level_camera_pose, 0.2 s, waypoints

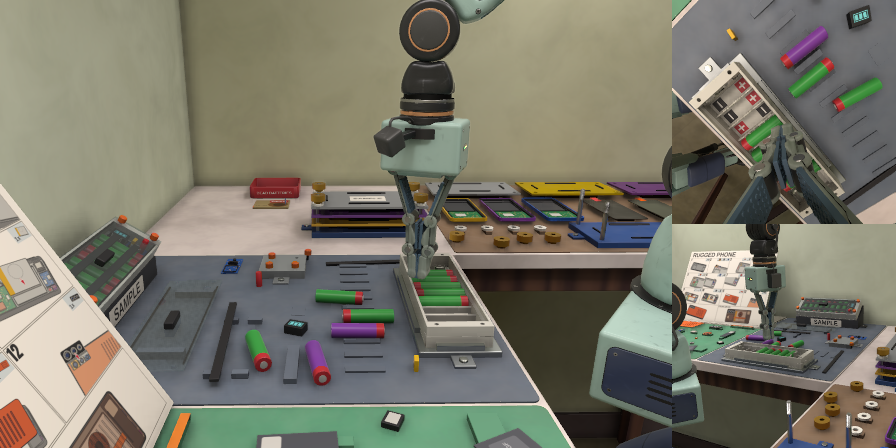R 108 250 633, 0 100 0, -92 0 39, 0. Base. Camera 1146, 0 30 95, 100 0 0
R527563408500600500408500539000 B500500500

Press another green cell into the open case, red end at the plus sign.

R520562410500600500426500567000
